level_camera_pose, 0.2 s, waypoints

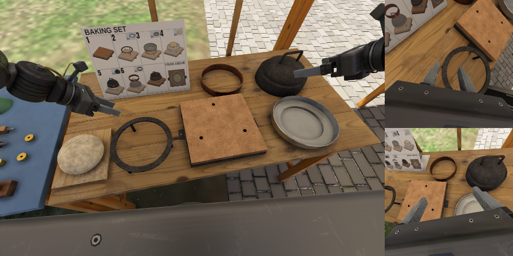R 351 308 400, -36 70 62, 87 2 48, 110. L -273 441 356, 53 81 27, 61 -14 -78, 44. Base. Camera 608, 0 85 53, 100 0 0
R588577350464570562587502548110 L432610339553581527561486422044 B500500500

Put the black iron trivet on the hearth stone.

R593587350468575558588501548110 L430620337546586521564484425044
